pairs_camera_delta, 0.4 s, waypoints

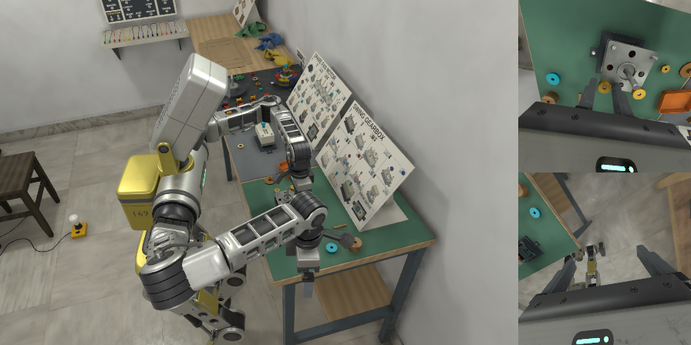R 107 229 877, 5 74 67, 0 67 -74, 110. L 136 90 1275, 5 74 67, -23 -65 73, 29. Base. Camera 1055, -5 -74 -67

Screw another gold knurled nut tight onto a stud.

R: position x=+0 y=+0 z=+0 | L: rotation rx=-2.9 ry=-40.3 rz=-36.4 | base forward=+0 left=+0 turn_left=+0.0
